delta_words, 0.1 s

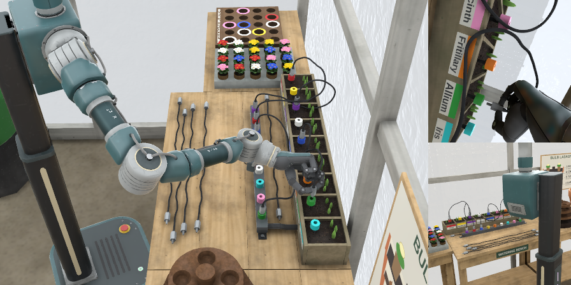R 239 1035 945, 47 36 -81, 87 -5 49, 3, tips 17 33 107, 19 58 108, 7 45 63, -11 43 55, -22 42 50. Base. Camera 1192, -2 67 74, 100 3 0

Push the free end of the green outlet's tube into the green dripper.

R down 8 tipleft 1 close 3t502510494i502490495m500500500r500500500l500500500 B500500500
